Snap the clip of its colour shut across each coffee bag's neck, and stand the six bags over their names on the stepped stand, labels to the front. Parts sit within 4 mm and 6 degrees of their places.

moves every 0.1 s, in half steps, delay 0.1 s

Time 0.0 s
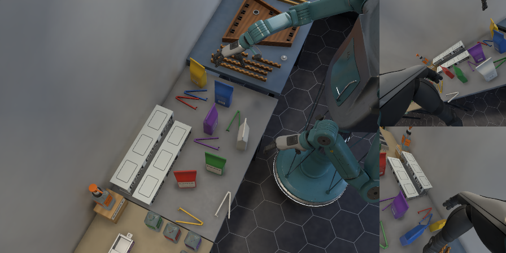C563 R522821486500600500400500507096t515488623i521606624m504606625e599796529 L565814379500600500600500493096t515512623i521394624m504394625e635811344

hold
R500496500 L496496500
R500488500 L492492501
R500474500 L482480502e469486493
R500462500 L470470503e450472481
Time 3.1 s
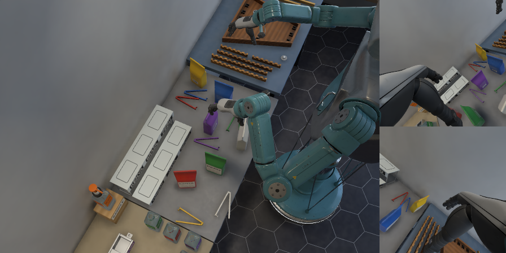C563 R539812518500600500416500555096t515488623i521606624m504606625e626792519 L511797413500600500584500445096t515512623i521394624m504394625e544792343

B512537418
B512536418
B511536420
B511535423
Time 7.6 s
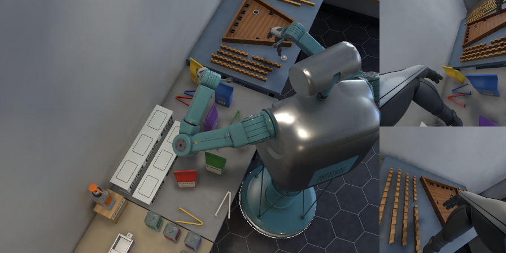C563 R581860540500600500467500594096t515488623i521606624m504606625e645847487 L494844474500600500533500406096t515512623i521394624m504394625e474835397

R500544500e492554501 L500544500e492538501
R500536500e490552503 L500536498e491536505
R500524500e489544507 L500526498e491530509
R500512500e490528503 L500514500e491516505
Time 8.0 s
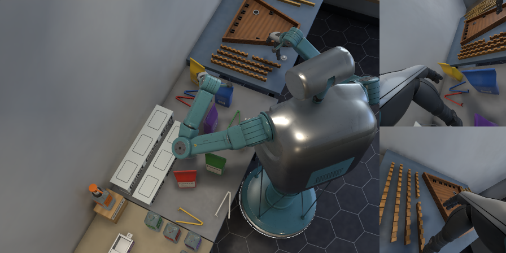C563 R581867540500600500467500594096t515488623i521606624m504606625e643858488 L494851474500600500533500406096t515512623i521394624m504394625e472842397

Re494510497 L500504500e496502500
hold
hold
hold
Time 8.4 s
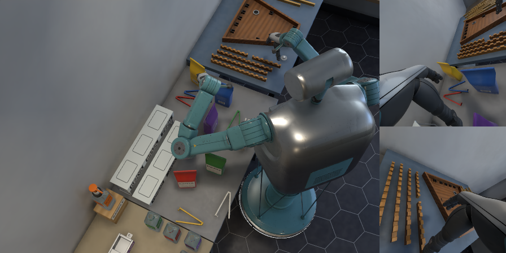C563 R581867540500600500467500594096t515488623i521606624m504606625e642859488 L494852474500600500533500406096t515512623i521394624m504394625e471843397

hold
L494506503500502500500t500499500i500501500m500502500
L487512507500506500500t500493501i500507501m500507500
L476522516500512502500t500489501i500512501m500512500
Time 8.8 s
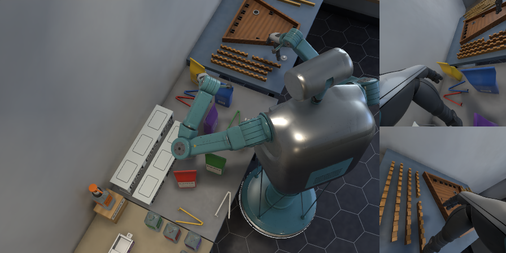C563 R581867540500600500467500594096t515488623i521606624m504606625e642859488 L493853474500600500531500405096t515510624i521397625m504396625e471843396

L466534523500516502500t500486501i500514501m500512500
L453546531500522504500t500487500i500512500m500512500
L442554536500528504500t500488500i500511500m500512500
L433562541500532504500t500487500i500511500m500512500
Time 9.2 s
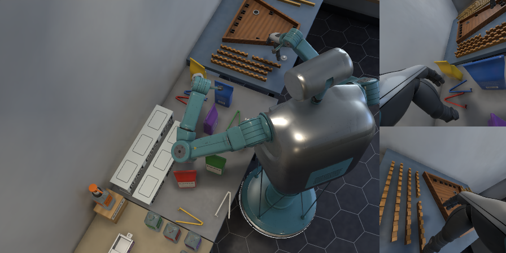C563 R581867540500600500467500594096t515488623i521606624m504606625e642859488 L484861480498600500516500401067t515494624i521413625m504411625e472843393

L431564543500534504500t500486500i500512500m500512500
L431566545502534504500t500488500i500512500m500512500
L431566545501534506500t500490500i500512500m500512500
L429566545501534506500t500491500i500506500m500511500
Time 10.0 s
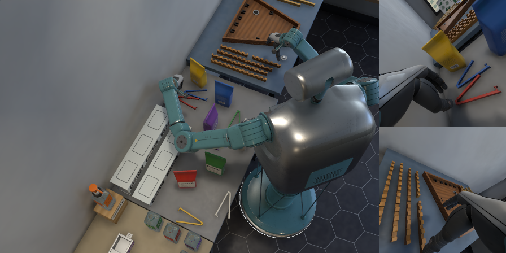C563 R581867540500600500467500594096t515488623i521606624m504606625e642859488 L456888498493600502471500404027t515474624i521433626m504433625e475846408

L481556512502510502500t500498500i500501500m500501500
L494542503t500495499i500504499m500502499
L498528500500500502500t501491498i500506499m500503499
Lt500502500i500498500m500499500
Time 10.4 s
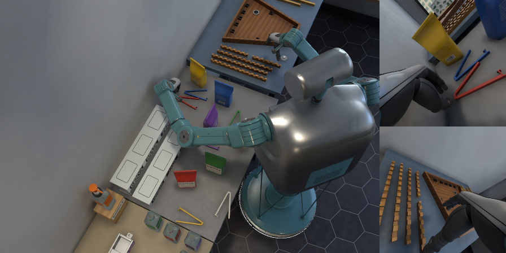C563 R581867540500600500467500594096t515488623i521606624m504606625e642859488 L454897500492600503467500406018t515469623i521437625m504435625e477848412

hold
L500500500m500498501
hold
hold
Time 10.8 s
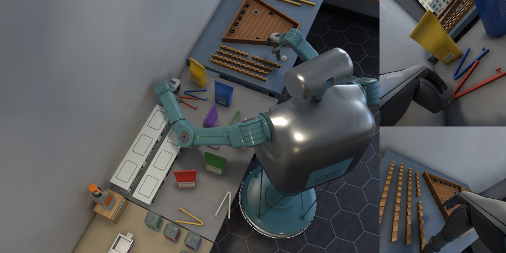C563 R581868540500600500467500594096t515488623i521606624m504606625e642859488 L454898499492600503467500406024t515473624i521434625m504434625e477848412

L500504500
L498510500
L498518500
L500522500
L500524500
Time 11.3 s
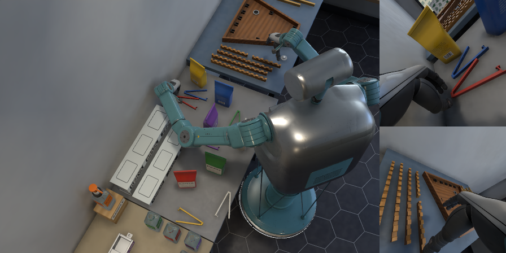C563 R581868540500600500467500594096t515488623i521606624m504606625e642859488 L454901499492600503467500406024t515473624i521434625m504434625e478849413

L500522498
L500516500
L500510500
hold
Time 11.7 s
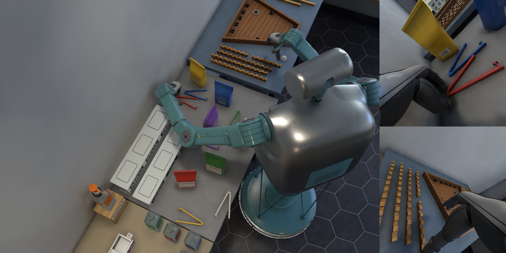C563 R581868540500600500467500594096t515488623i521606624m504606625e642859488 L454904499492600503467500406024t515473624i521434625m504434625e479850413

hold
R500492500 L500504500t500498501i500501501m500503500
R500480500e504486517 Lt500496500i500503500m500505500
R498462500e511468533 Lt500496500i500504500m500505500
R500448500e514456542 Lt500495500i500505500m500505500
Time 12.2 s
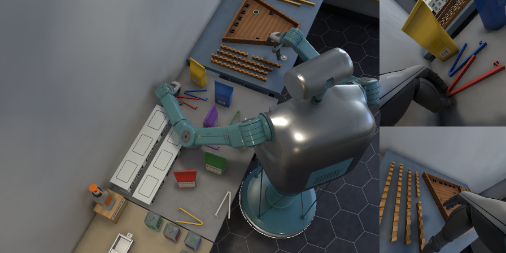C563 R581865540500600500467500594096t515488623i521606624m504606625e643856491 L454904500492600503467500406020t515471624i521435625m504437625e479850414

R500438500e502456536 Lm500505500
R500438500e491464527 Lt500496500i500505500m500505500
R498452500 Lt500496500i500506500m500505500
R498470500 L498506498t500501500i500501500m500505500
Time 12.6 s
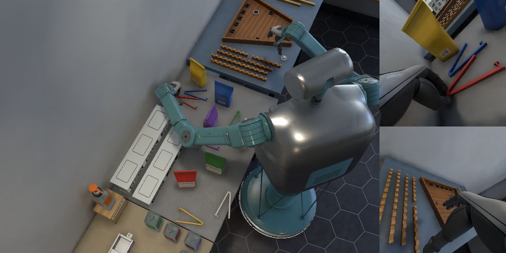C563 R581852540500600500467500594096t515488623i521606624m504606625e643848497 L454904500492600503467501406011t515467625i521439626m504444625e479850414

R500486500 Lt500501500m500505500
Lt500496499i500505498m500501499
L498502496t501490497i500509497m500501498
L499494494t501484495i499513496m500502498
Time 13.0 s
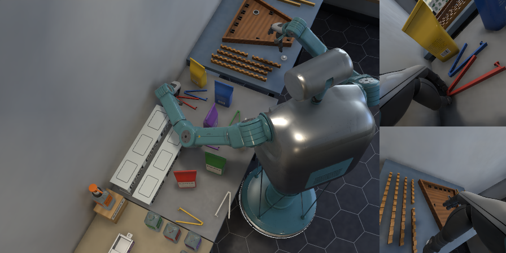C563 R581850540500600500467500594096t515488623i521606624m504606625e642847497 L454904500492600503467501406009t515467625i521439626m504447625e479850413

L499482492t502483494i499513496m500503498
L499466490t502484495
L499452488t503486496i499514496
L502440484i499515495
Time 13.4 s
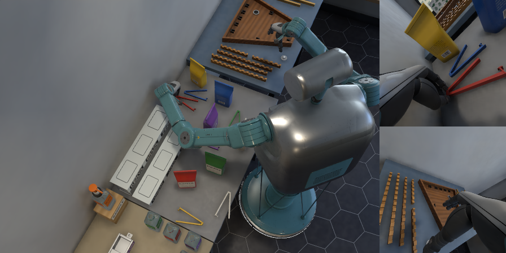C563 R581850540500600500467500594096t515488623i521606624m504606625e642847497 L454900498492600503467500406004t513463623i521439626m504450623e477849410

L504426480t504488496
L506414477
L509402473
L511396469
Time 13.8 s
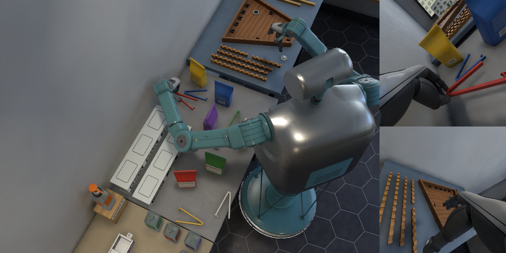C563 R581850540500600500467500594096t515488623i521606624m504606625e642847497 L454884493491600503467500406004t513463624i522439626m504450623e472843404

L511390467
L511390467
L511396469
L511404471
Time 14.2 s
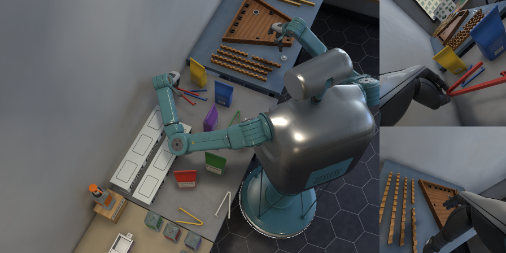C563 R581850540500600500467500594096t515488623i521606624m504606625e642847497 L457861487491600503467500406004t514463624i522439626m504450623e467835398

L509418475t505487495
L506428479
L506444484
L505456488
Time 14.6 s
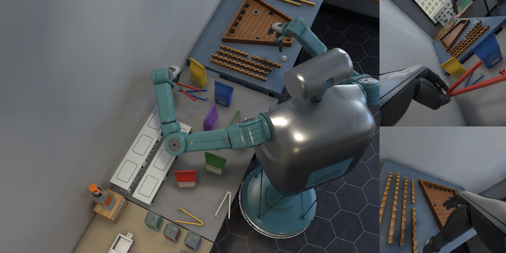C563 R581850540500600500467500594096t515488623i521606624m504606625e642847497 L459844482491600503467500406004t514464624i522439626m504450623e465829397

L503470492
L501482494
L500492496
hold
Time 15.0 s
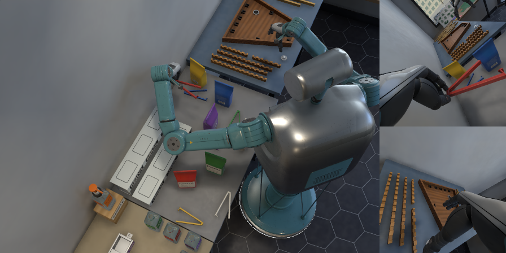C563 R581850540500600500467500594096t515488623i521606624m504606625e642847497 L459839480492600503467500406004t515464623i522439626m504450623e465827397

hold
hold
Lt505487496i498516494 B500501503
B499503511
B497507522
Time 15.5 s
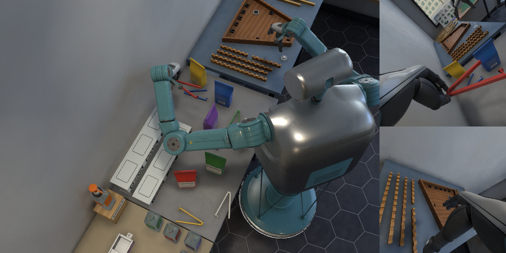C563 R580850540500600500466500594096t515488623i521606624m504606625e640847498 L459839479492600503467500405004t515464624i521439626m504450623e464827395

B495512533
B493516544
B492518553
B490521561
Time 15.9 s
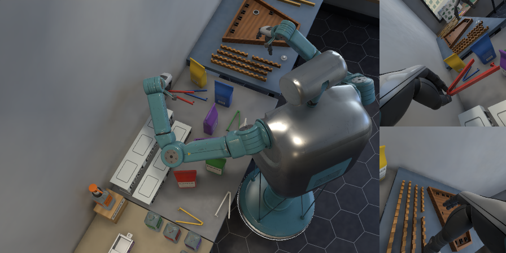C563 R560850532500600500456500590096t515488623i521606624m504606625e623847497 L446839459491600502478500402005t517465624i520440626m504450623e461827373

Lt502486495i500515494 B489523568
B489525573
B488526577
R500500500 B488526578
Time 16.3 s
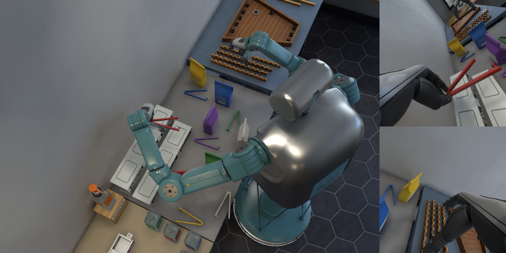C563 R525850513500600500438500579096t515488623i521606624m504606625e593847491 L430839417491600500499500400005t516465624i521440626m504450623e462827335

B488526578
B488525576
B488524572
B489522566
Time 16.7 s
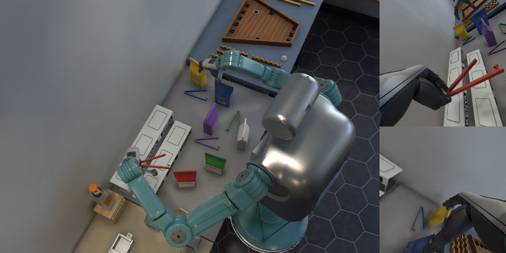C563 R492850484500600500422500562096t515488623i521606624m504606625e564847479 L422839368492600498522500403005t516465624i521440626m504450623e472827297

B491520559
B493518551
B494514542
L500500502t502486496 B495511531
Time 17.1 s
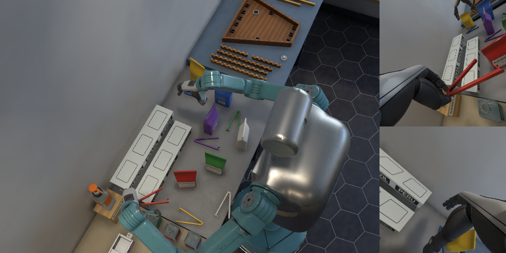C563 R473850457500600500412500548096t515488623i521606624m504606625e546847466 L423839331492600497539500408005t516465624i521440626m504450623e484827272

B497507520
B499503509
hold
hold
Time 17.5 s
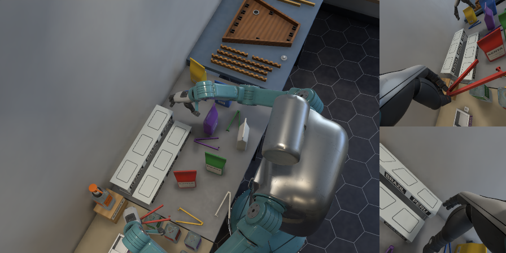C563 R469850449500600500410500543096t515488623i521606624m504606625e542847462 L425839320492600496543500410005t515465624i521440626m504450623e488827266

hold
hold
hold
hold
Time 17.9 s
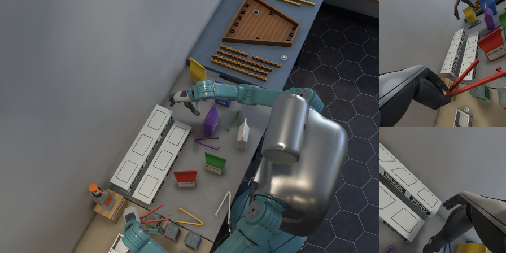C563 R469850449500600500410500543096t515488623i521606624m504606625e542847463 L425839321492600496543500410005t515465624i521440626m504450623e488827267

hold
Le505480486
Le511458473
Le513446469
Le513450475
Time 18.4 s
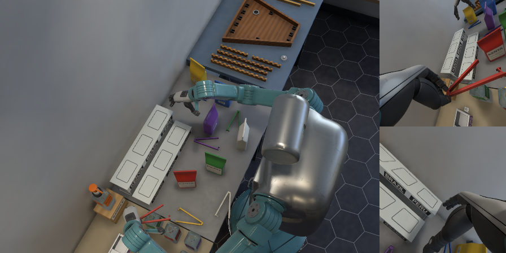C563 R469850449500600500410500543096t515488623i521606624m504606625e542848463 L425839321492600496543500410005t515465624i521440626m504450623e489820262

Le510454481
Le510462485
L500500500e507468489
Le505470492
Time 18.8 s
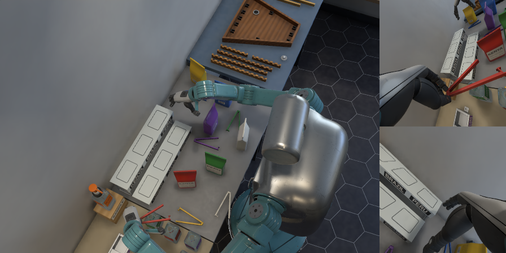C563 R469850449500600500410500543096t515488623i521606624m504606625e542848463 L425839321492600496543500410005t515465624i521440626m504450623e491812259

Le505476494
Le505478494
hold
Le505484494
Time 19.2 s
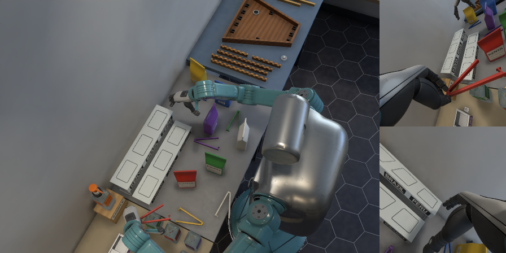C563 R469850449500600500410500543096t515488623i521606624m504606625e542847463 L425839321492600496543500410005t515465624i521440626m504450623e492808258

Le505482494
Le502482496
Le502484496
hold
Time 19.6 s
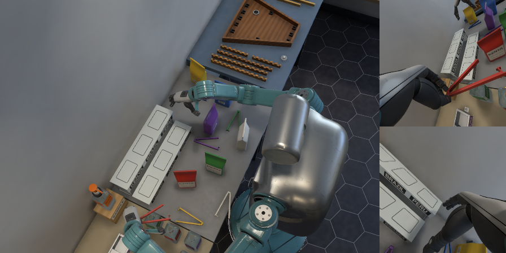C563 R469850449500600500410500543096t515488623i521606624m504606625e542847463 L425839321492600496543500410005t515465624i521440626m504450623e492804258

Re500500500 Le502484498
hold
Re498500500 Le504482498
hold
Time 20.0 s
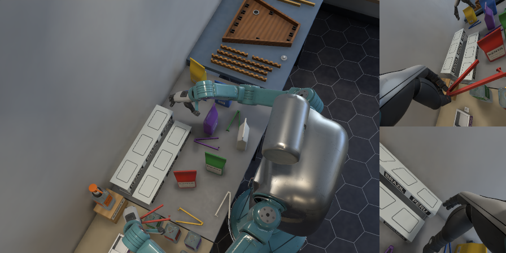C563 R469850449500600500410500543096t515488623i521606624m504606625e542847463 L425839321492600496543500410005t515465624i521440626m504450623e493801257

Re498500500 Le502480498
hold
Re500502500 Le504480500
Le506476501
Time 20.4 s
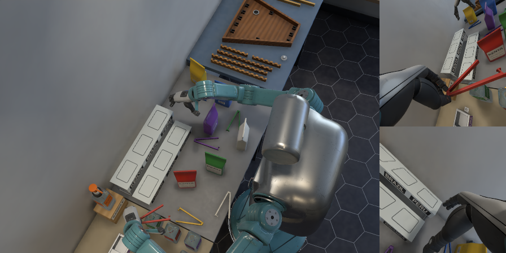C563 R469850449500600500410500543096t515488623i521606624m504606625e542848463 L425839321492600496543500410005t515465624i521440626m504450623e493798257

hold
Le504486500
hold
hold
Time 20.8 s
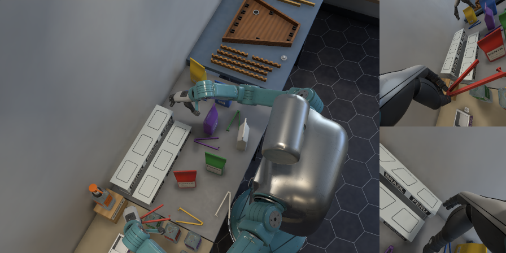C563 R469850449500600500410500543096t515488623i521606624m504606625e542848463 L425839321492600496543500410005t515465624i521440626m504450623e494794257

hold
hold
Re504486521
Re509464545
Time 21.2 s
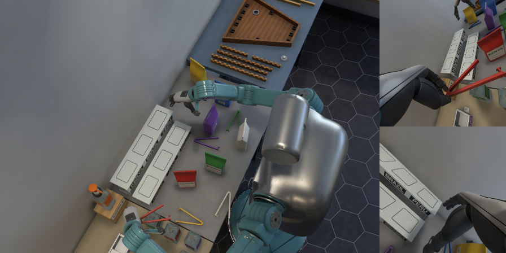C563 R469850449500600500410500543096t515488623i521606624m504606625e542847464 L425839321492600496543500410005t515465624i521440626m504450623e494795257

Re512446560
Re514440560
R500500500e512436556
Re511432549
